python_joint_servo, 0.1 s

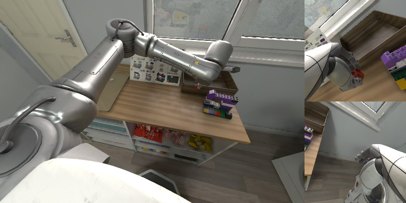R joints 35 125 -37 118 -84 47 -140, 463 -471 248, 0 0 -100, 97 -26 0, 104, tips 9 -10 133, 25 112 135, 7 113 135, -11 113 131. L joints 95 35 -85 109 60 -88 108, 648 -26 171, 0 1 -100, -98 -19 0, 23, tips 15 -29 134, 27 -66 135, 7 -69 135, -11 -46 61. Torso joints 637. Base. Head 24 48. Camera 127 30 534, 61 27 -74, 41 -91 0
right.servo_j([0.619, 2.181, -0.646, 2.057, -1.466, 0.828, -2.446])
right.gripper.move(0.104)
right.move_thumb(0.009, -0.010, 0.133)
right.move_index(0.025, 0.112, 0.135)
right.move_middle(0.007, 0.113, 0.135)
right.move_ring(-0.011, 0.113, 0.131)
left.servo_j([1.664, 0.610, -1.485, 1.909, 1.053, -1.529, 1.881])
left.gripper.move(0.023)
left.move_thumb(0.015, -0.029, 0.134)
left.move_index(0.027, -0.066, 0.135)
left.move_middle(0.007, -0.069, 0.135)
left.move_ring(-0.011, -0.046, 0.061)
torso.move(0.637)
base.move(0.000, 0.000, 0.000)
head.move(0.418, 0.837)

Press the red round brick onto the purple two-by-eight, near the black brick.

right.servo_j([0.619, 2.181, -0.648, 2.057, -1.466, 0.826, -2.446])
left.servo_j([1.692, 0.484, -1.485, 1.760, 1.063, -1.490, 1.831])
left.gripper.move(0.008)
left.move_thumb(0.017, -0.062, 0.122)
left.move_index(0.023, -0.050, 0.129)
left.move_middle(0.006, -0.052, 0.128)
left.move_ring(-0.011, -0.046, 0.060)
